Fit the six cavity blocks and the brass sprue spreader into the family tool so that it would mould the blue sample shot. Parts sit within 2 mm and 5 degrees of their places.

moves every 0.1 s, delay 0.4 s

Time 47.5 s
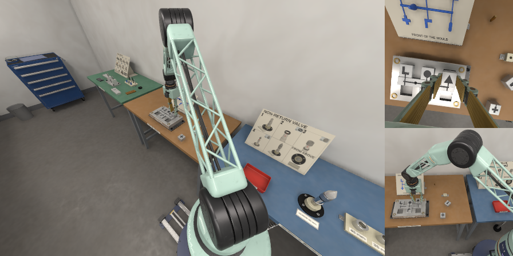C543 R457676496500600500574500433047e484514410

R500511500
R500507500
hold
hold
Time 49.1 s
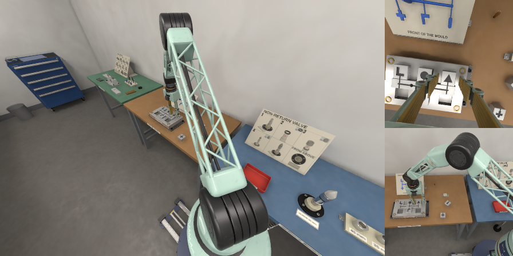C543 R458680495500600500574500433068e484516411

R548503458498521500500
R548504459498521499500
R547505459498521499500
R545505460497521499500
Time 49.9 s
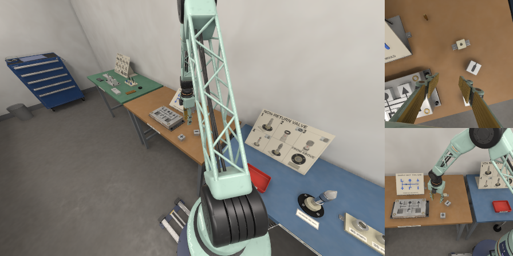C543 R492677465499600502535503406068e504494399

R508512494
R502508498
hold
hold
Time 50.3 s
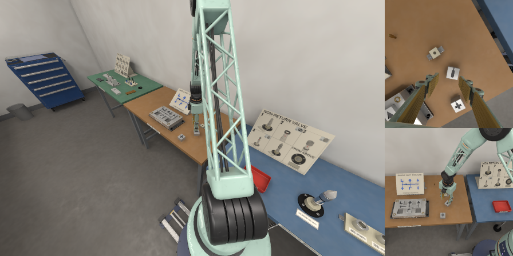C543 R507680451498600502511502401068e513490398

hold
R500509500
R500517499
R500522499
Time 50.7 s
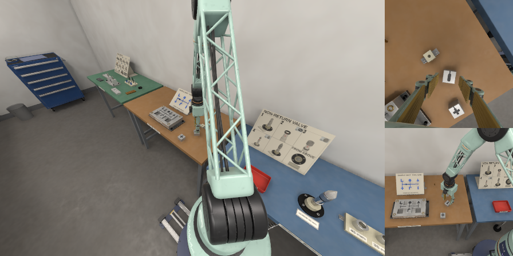C543 R509683450500600500509500400068e514492399

R500518500500500500460
R500512500500500500460
R500506500500500500460
hold
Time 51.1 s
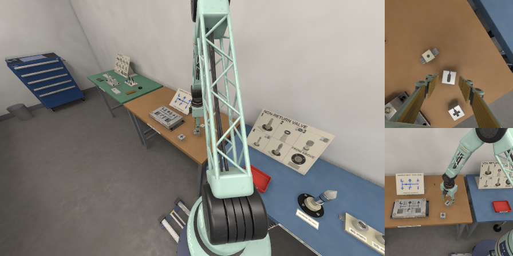C543 R509687449500600500509500400068e514494401

R500500500501500500460
R500500500501500500460
R500500500500500500490
R500501501500500500490
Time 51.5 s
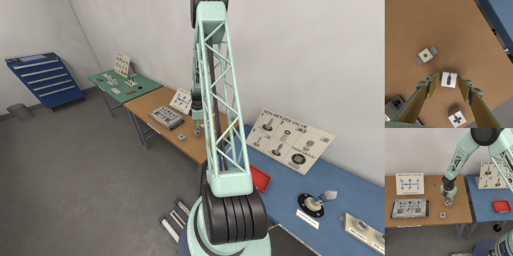C543 R509692449500600499509499400058e513499405

R500500500500500500490
R500500500
hold
hold
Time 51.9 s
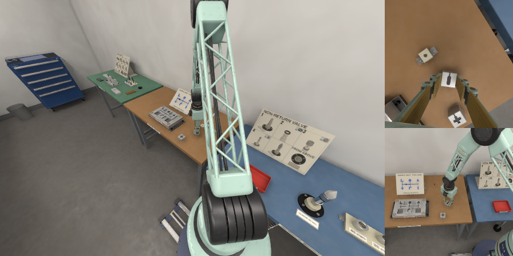C543 R509692449500600500509500400047e513498405

R499490501
R495480503500499500500
R480469509500494500500
R464465517500490500500
R450471524500485500500
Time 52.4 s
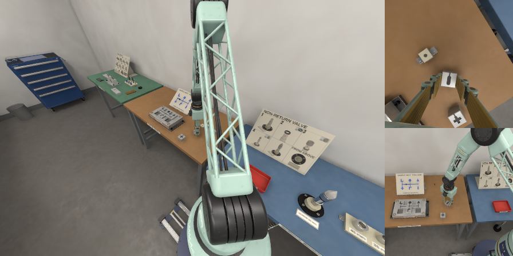C543 R509692449500600500509500400047e513499405

R444479527500482500500
R442487528501481501500
R442488528501481501500
R442488528501481502500
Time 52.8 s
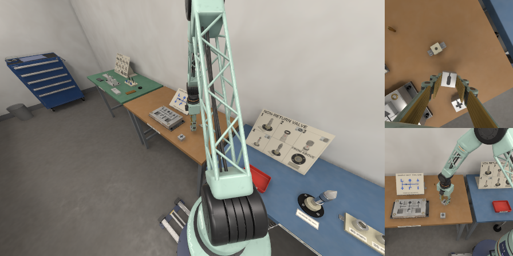C543 R500680454501600500518499402047e509493399

R441489528501481502500
R442489528502481502500
R445490526502482502500
R453494523502484502500
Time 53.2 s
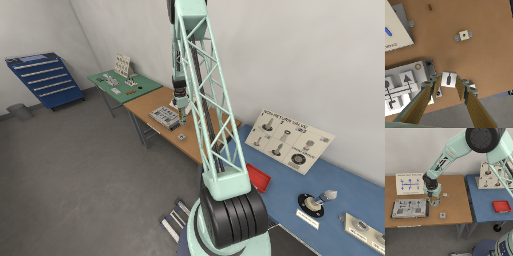C543 R476674466502600499545498411047e494495398

R462499518501486502500
R476504512502491502500
R487507507502496502500
R495507503
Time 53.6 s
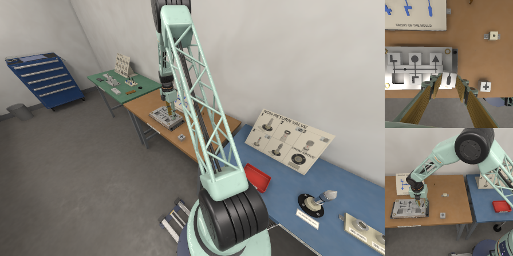C543 R453671476502600499566498425047e482501400

R499504501
R501503500
R501501500
hold
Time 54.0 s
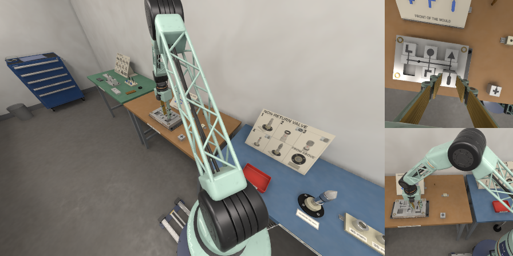C543 R444673481501600500574499433047e475507402

R500500500
hold
hold
hold
